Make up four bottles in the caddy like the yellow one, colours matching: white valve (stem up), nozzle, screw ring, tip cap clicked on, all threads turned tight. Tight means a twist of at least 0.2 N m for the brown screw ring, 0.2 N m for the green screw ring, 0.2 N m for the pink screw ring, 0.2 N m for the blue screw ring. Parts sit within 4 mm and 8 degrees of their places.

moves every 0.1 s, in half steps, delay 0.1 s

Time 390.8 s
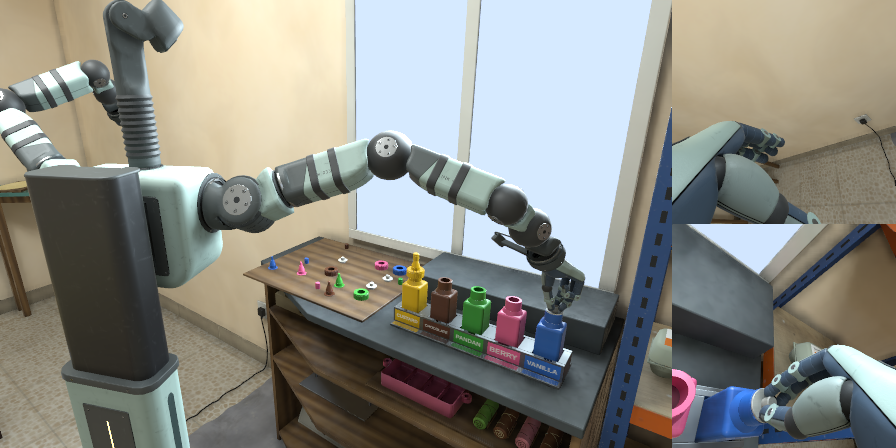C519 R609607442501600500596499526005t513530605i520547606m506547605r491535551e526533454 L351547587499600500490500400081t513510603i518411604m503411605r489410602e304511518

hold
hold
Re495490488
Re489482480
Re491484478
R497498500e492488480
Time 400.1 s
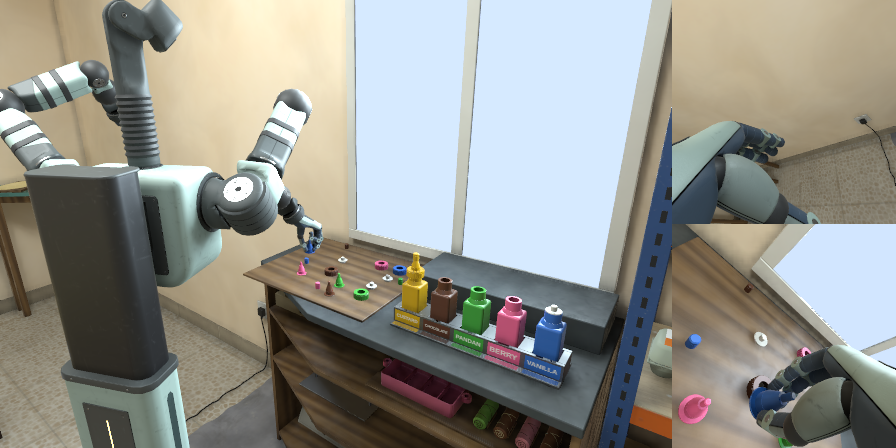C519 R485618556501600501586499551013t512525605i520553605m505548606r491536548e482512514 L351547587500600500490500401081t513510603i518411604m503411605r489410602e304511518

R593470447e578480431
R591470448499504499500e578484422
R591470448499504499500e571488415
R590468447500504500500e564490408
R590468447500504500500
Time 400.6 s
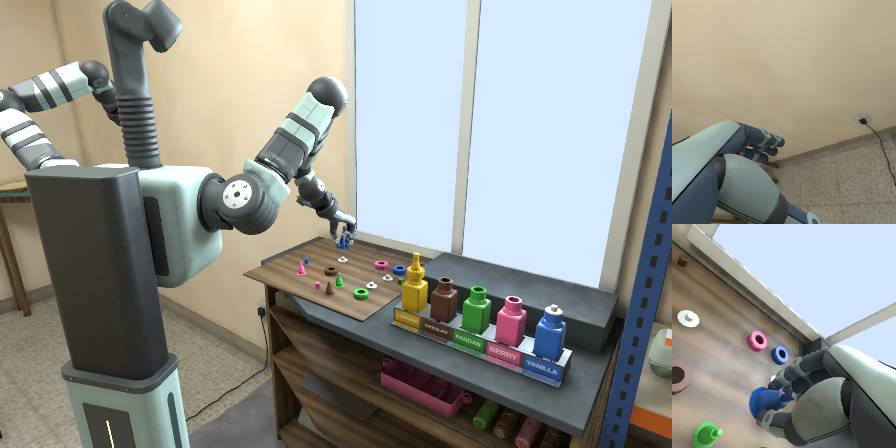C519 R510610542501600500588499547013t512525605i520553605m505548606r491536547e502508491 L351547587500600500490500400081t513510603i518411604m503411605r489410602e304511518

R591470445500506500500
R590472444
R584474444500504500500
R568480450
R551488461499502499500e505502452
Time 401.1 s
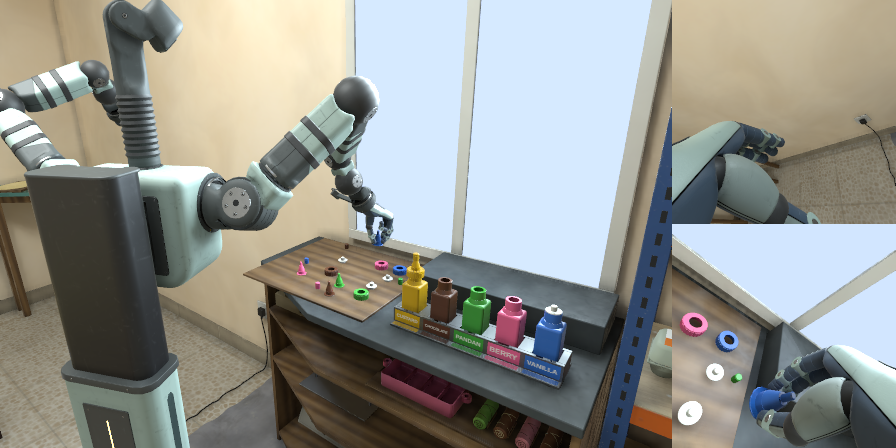C519 R534603528501600500590499543013t512525605i520553605m505548606r491536547e513510465 L351547587500600500490500401081t513510603i518411604m503411605r489410602e304511518

R542490463499502499500e461456496
R547488459499504499500e433432519
R557486444t499508498m500494497e434442520
R568488426500504500500e453462511
R573490416501504499500e473480503
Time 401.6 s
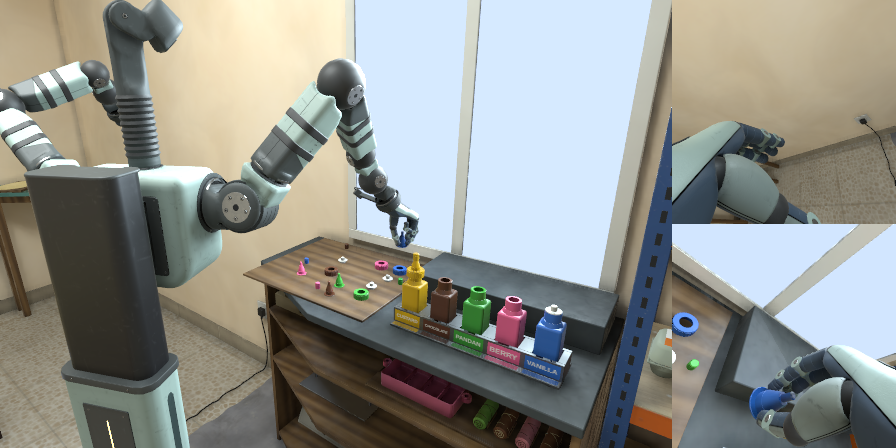C519 R548601515501600498591499541013t512525605i520553605m505548605r491536547e501498466 L351548587500600500490500400081t513510603i518411604m503411605r489410602e304511518

R573496414503504500500e490494501
R570500414501504501500e500502508
R568500415500504500500e508508517
R567500416500506500500e518514522
R566500415e526522519
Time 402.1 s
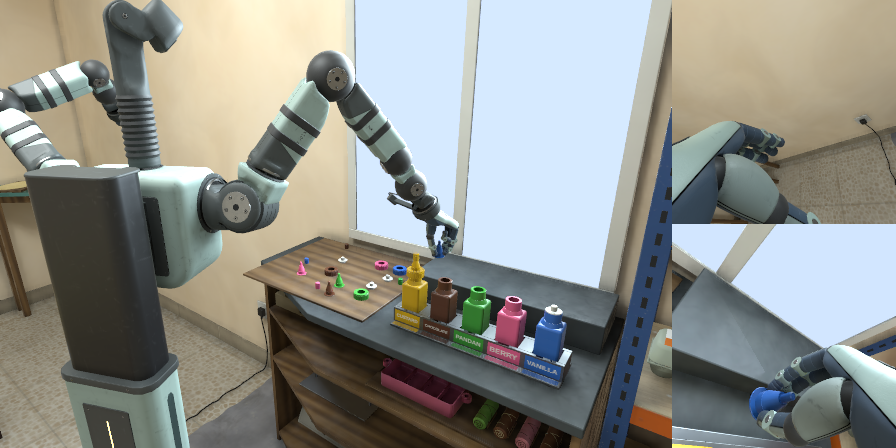C519 R567600493501600499593499537013t512525605i520553605m505548605r491536547e501499468 L351547587500600500490500400081t513510603i518411604m503411605r489410602e304511518

R567500413500504500500e533528518
R567500413500504500500e539536516
R567500413501504499500e544544509
R566500415501504499500e547548495
R566498415500504500500e549552482
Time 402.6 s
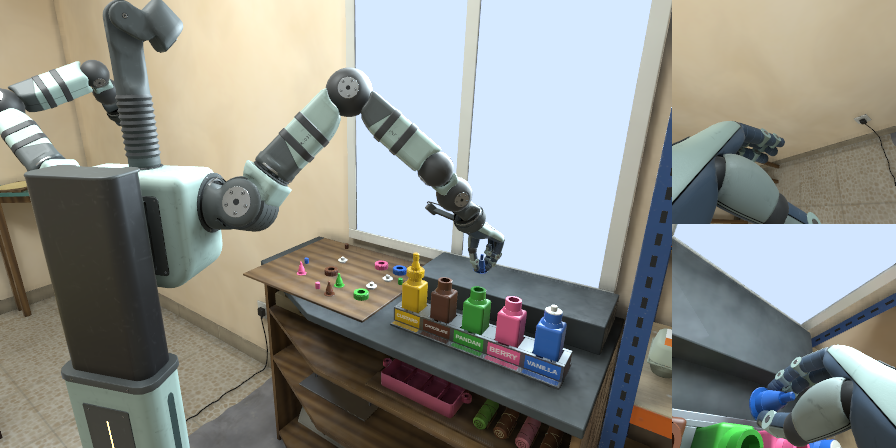C519 R586600470501600499594500533013t512525605i520553605m505548605r491536547e512509470 L351547587500600500490500401081t513510603i518411604m503411605r489410602e304511518

R566498415500504500500e545554464
R566500415500506497500e543558452
R562502420e539562448
R552502433501504499500e534562455
R539504448500504500500e527558464
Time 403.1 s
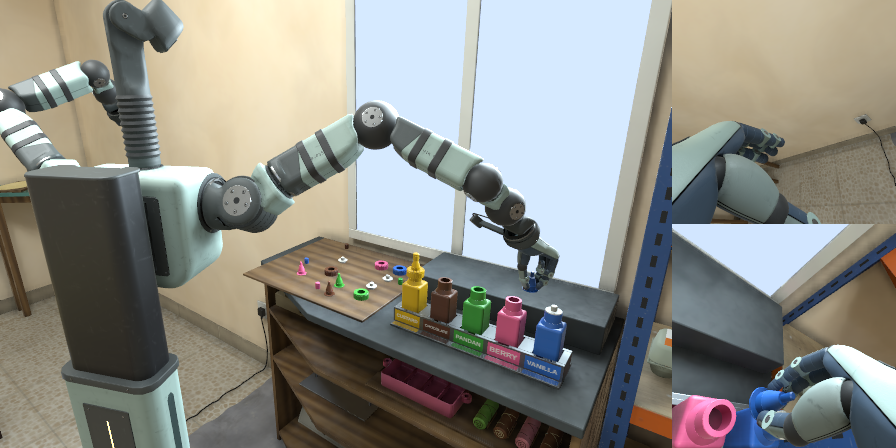C519 R604600448501600499596499529013t512525605i520553605m505548605r491536547e523525458 L351547587500600500490500401081t513510603i518411604m503411605r489410602e304511518

R525510466499504499500e518544475
R514512479500504497500e510528485
hold
R500498497
hold
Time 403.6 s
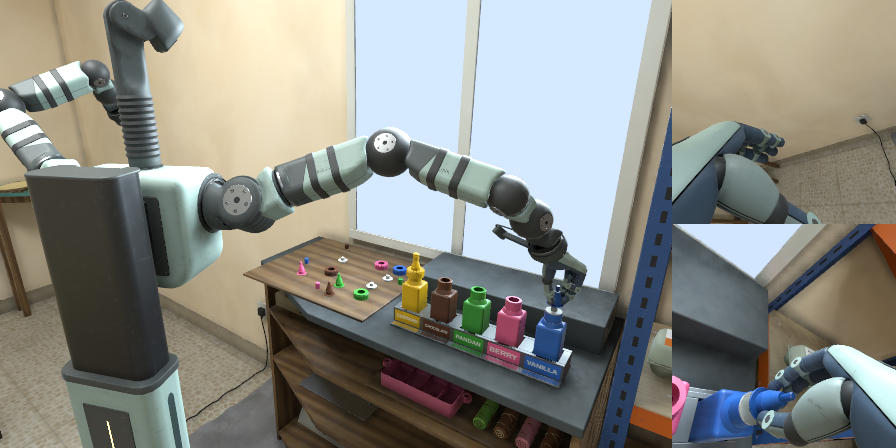C519 R609603441502600500596498527013t512525605i520553605m505548605r491536547e526532454 L351547587499600500490500400081t513510603i518411604m503411605r489410602e304511518

hold
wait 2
R496498498
R493498498
hold
R497496500
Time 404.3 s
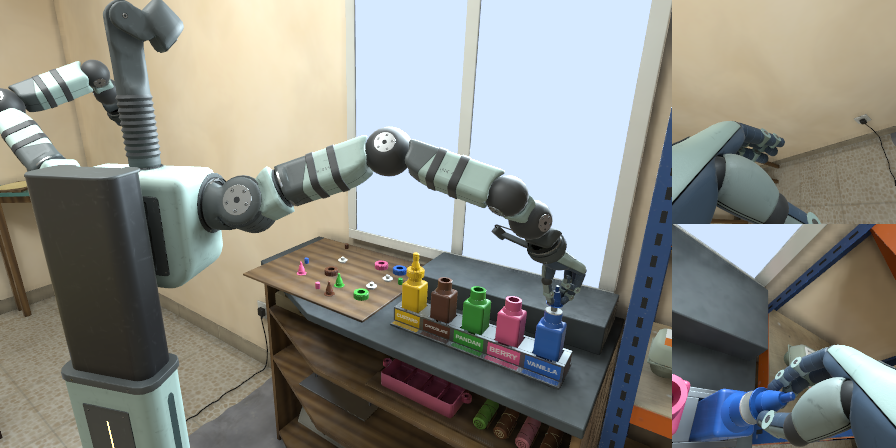C519 R609603441502600500596498526013t512525605i520553605m505548605r491536547e526531455 L351547587499600500490500400081t513510603i518411604m503411605r489410602e304511518

hold
hold
R499498499499500501500
hold
R499500499
R499502499
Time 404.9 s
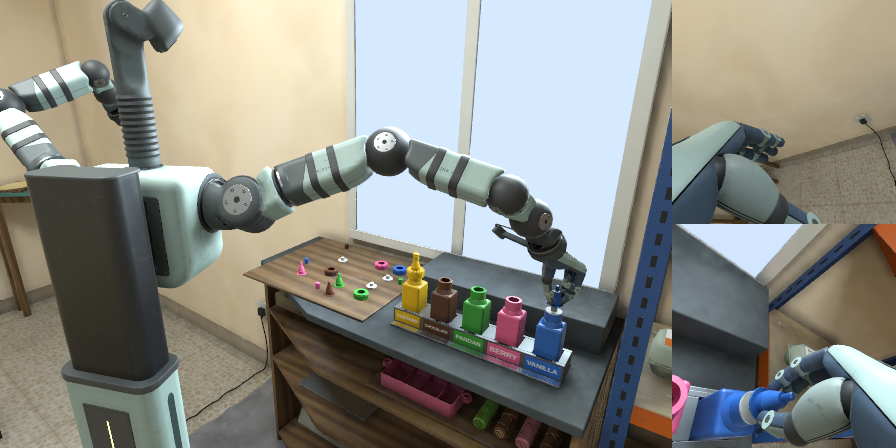C519 R609603441501600499596499526013t512525605i520553605m505548605r491536547e526532455 L351547587499600500490500400081t513510603i518411604m503411605r489410602e304511518

R497504497
R497508497
R497512500
R497514500
R497510497
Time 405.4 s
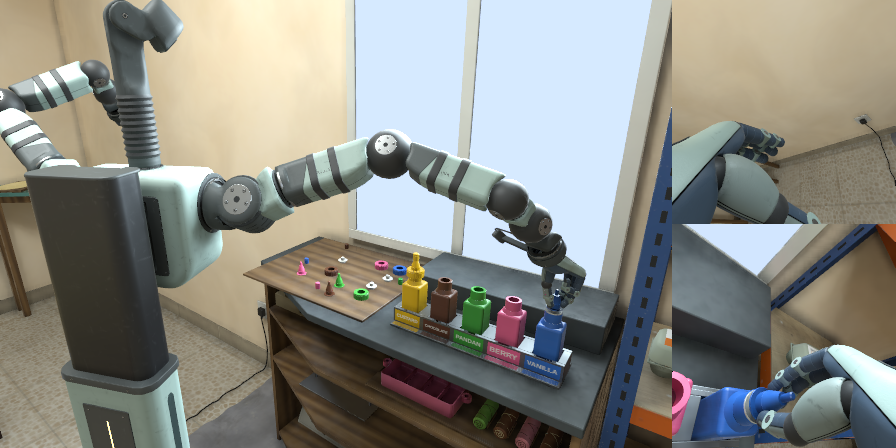C519 R609606441501600499596499527013t512525605i520553605m505548605r491536547e526533455 L351547587499600500490500400081t513510603i518411604m503411605r489410602e304511518

hold
hold
hold
Rm500495498
R497498500500502500500t500504499i500498500m500498499
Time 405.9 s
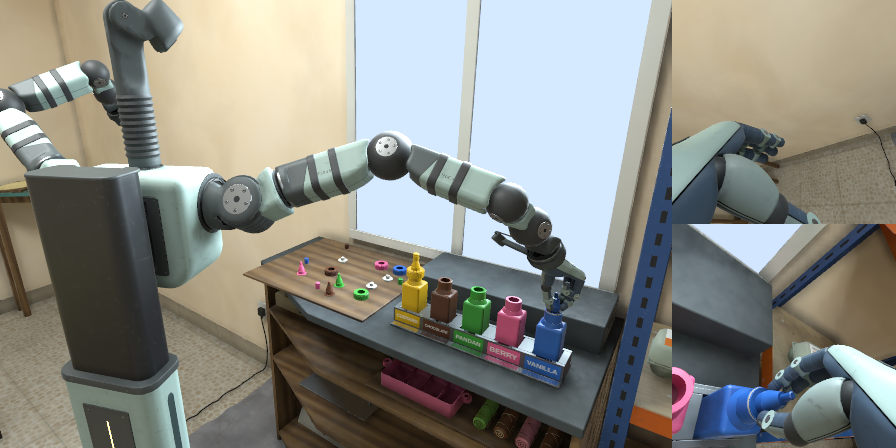C519 R609606441501600499596499526013t512525605i520553605m505548605r491536547e526534454 L351547587499600500490500400081t513510603i518411604m503411605r489410602e304511518

Rt500499500i500501500m499500500
R499498499501504499500m500501500
R499498499i500501500
R497496500500504500500t500499500i500501500m500501500
Rt500498500i500502500m500502500
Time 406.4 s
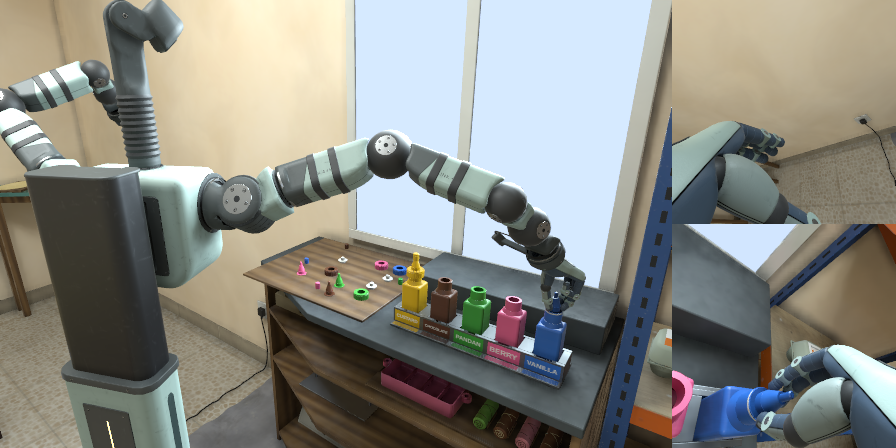C519 R609606441501600499597499524016t512523605i520554605m505549606r491536547e526533455 L351547587499600500490500400081t513510603i518411604m503411605r489410602e304511518

R495490507t500495500i500505500m500506500r500500501
R495484518i500505500m500509500r500499504
R490482545t501498500r500499504
R482488571i500501500r500499505
R478490594r500499504
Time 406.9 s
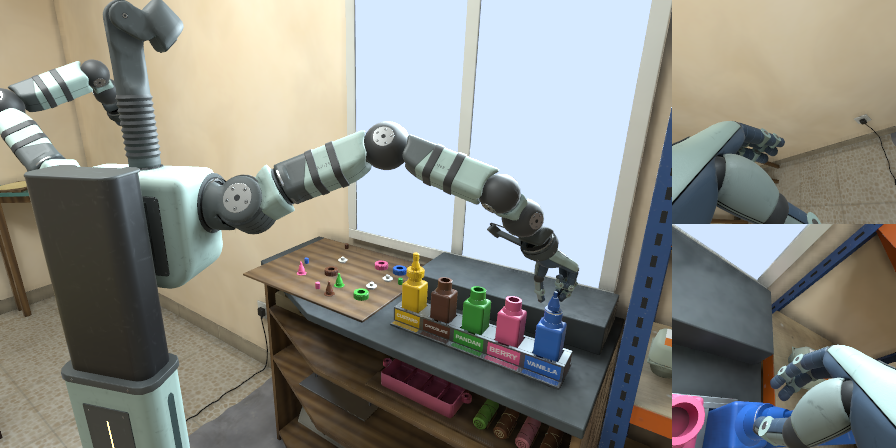C519 R607604451501600499597499523028t512519605i520559605m505559606r491535552e524528464 L351547587499600500490500400081t513510603i518411604m503411605r489410602e304511518

R476494607500498500500t500501500r500499504
R473498609
R469500608
R463504605
R455506602
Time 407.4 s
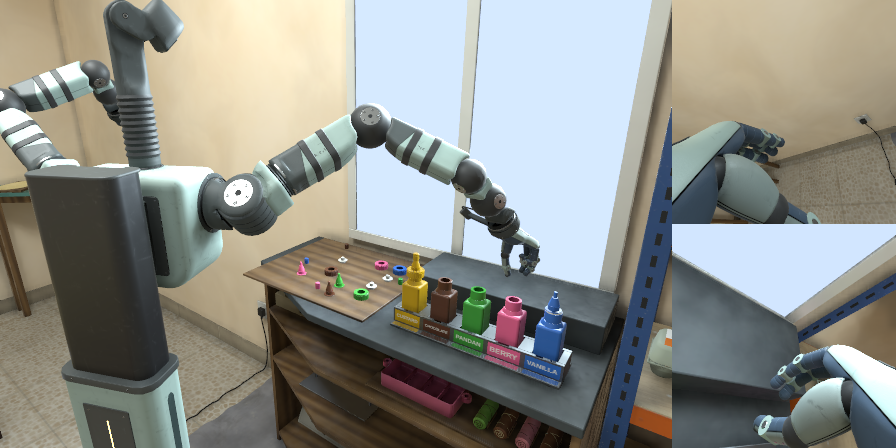C519 R600604480501600499597499524027t512520605i520559605m505559606r491534556e517521484 L351547587499600500490500401081t513510603i518411604m503411605r489410602e304511518

R447510598
R438514592500498500500
R433518587
R427520584
R423522579
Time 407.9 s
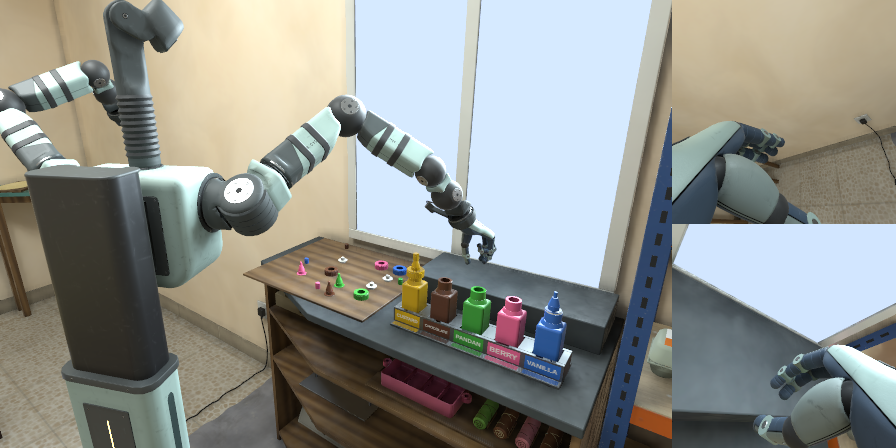C519 R585608503501600499597499525027t512520605i520559605m505559606r491534556e507519499 L351547587499600500490500400081t513510603i518411604m503411605r489410602e304511518

R421524576e440504561
R422524575e437508558
R423524576e437508553
R422524578500498500500e436510548
R422524578
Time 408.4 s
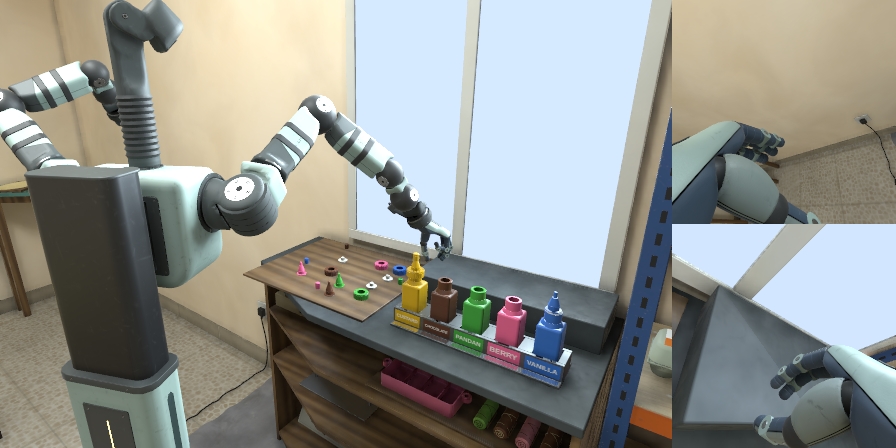C519 R562616527501600499597499526027t512520605i520559605m505559606r491534556e487519517 L351547587500600500490500400081t513510603i518411604m503411605r489410602e304511518

R423524576
R423524576
R423524576
R423524576
R423524576500498500500
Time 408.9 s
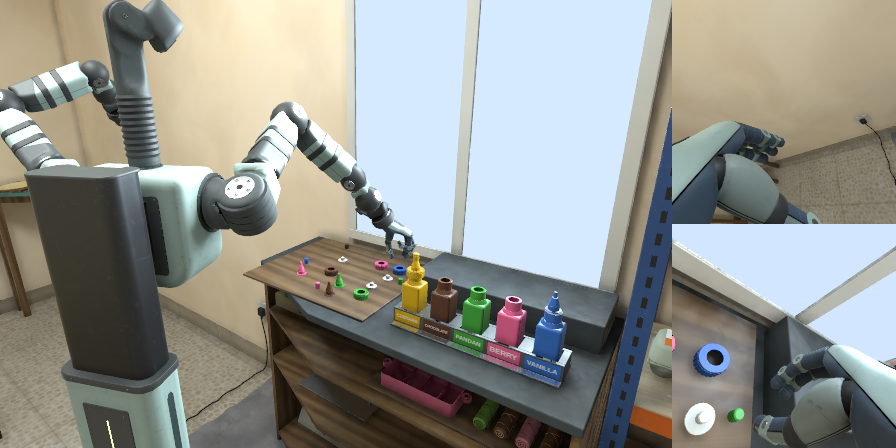C519 R541623548501600499596499526027t512520605i520559605m505559606r491534556e470524526 L351547587500600500490500400081t513510603i518411604m503411605r489410602e304511518

R423526576
R423526576e471516510
R423526576e494510505
R425522578e495516507
R428524575e492528512
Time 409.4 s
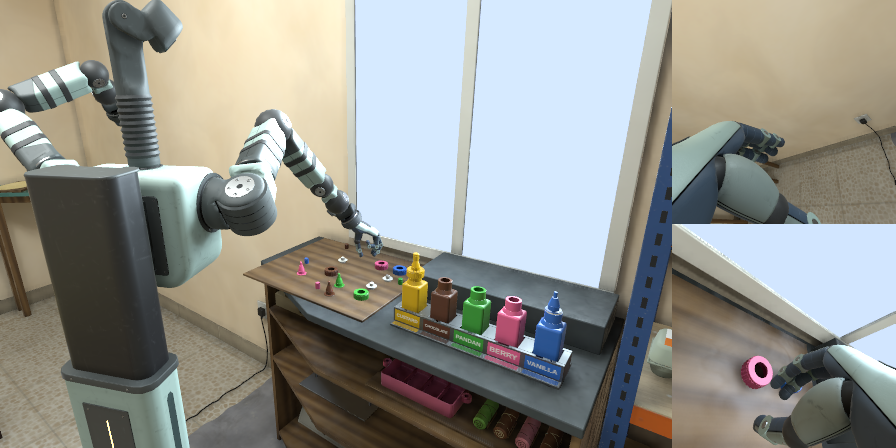C519 R520630569501600499596500527027t512520605i520559605m505559606r491534556e462528529 L351547587500600500490500400081t513510603i518411604m503411605r489410602e304511518

R432522568500498500500e491532514
R441518557e492532512
R455514542e494530511
R471510530e498524507
R484506515
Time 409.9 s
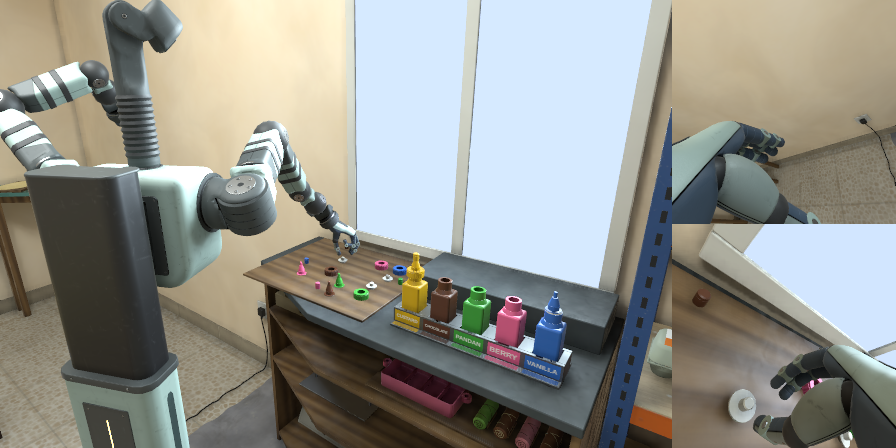C519 R505635584501600499596499528027t512520605i520559605m505559606r491534556e460535532 L351547587500600500490500400081t513510603i518411604m503411605r489410602e304511518

hold
hold
R503498497
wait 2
R503498497
R506498497
hold
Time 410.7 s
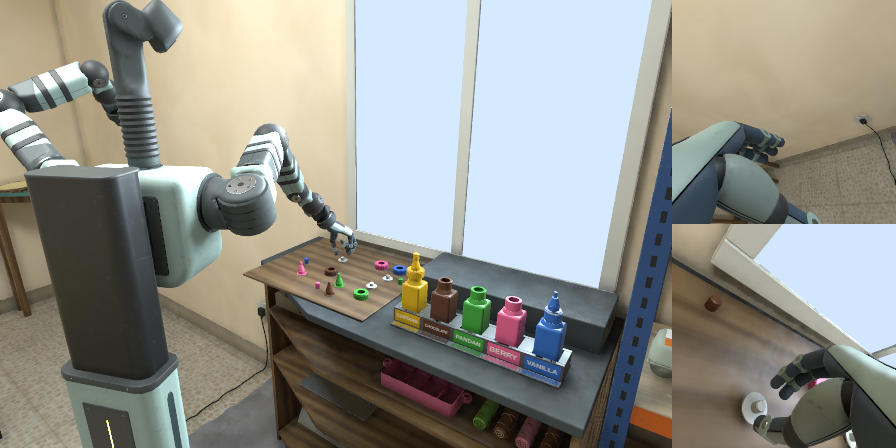C519 R505635585501600499596499528027t512520605i520559605m505559606r491534556e460536532 L351547587500600500490500400081t513510603i518411604m503411605r489410602e304511518

R503500497
hold
hold
R500510497t500504500i500498500m501497500
R500520497501500501500t500506500i500495500m501494500
